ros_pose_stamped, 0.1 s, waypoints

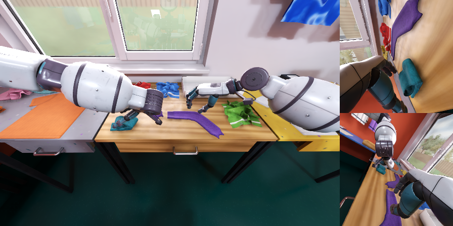R 702 -126 868, 12 32 -94, 33 88 34, 36, tips 21 29 153, 30 86 154, 6 86 154. L 683 260 822, -18 83 -52, -98 -15 10, 106, tips 21 5 153, 30 -121 154, 6 -121 155. Base. Head 0 42. Camera 265 0 1224, 74 0 -67, 0 -100 0
right_pose: {position: {x: 0.7016, y: -0.1263, z: 0.8681}, orientation: {x: 0.174, y: 0.969, z: 0.172, w: 0.030}}
right_gripper: {position: 0.0363}
right_thumb: {thumb_x: 0.0213, thumb_y: 0.0295, thumb_z: 0.1531}
right_index: {index_x: 0.0296, index_y: 0.0862, index_z: 0.1545}
right_middle: {middle_x: 0.0059, middle_y: 0.0861, middle_z: 0.1542}
left_pose: {position: {x: 0.6828, y: 0.2599, z: 0.8218}, orientation: {x: -0.646, y: 0.585, z: 0.400, w: 0.283}}
left_gripper: {position: 0.1056}
left_thumb: {thumb_x: 0.0209, thumb_y: 0.0053, thumb_z: 0.1530}
left_index: {index_x: 0.0302, index_y: -0.1209, index_z: 0.1543}
left_middle: {middle_x: 0.0056, middle_y: -0.1206, middle_z: 0.1545}
base: {forward: 0.0000, left: 0.0000, turn_left: 0.000}
head: {pan: 0.001, tilt: 0.732}

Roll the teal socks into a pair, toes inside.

right_pose: {position: {x: 0.7011, y: -0.1267, z: 0.8672}, orientation: {x: 0.169, y: 0.970, z: 0.172, w: 0.028}}
right_gripper: {position: 0.0361}
right_thumb: {thumb_x: 0.0214, thumb_y: 0.0286, thumb_z: 0.1533}
right_index: {index_x: 0.0297, index_y: 0.0865, index_z: 0.1545}
right_middle: {middle_x: 0.0059, middle_y: 0.0866, middle_z: 0.1545}
left_pose: {position: {x: 0.6824, y: 0.2603, z: 0.8023}, orientation: {x: -0.643, y: 0.583, z: 0.407, w: 0.284}}
left_gripper: {position: 0.1052}
left_thumb: {thumb_x: 0.0211, thumb_y: 0.0054, thumb_z: 0.1528}
left_middle: {middle_x: 0.0056, middle_y: -0.1204, middle_z: 0.1545}
base: {forward: 0.0001, left: 0.0001, turn_left: 0.000}
head: {pan: -0.005, tilt: 0.735}
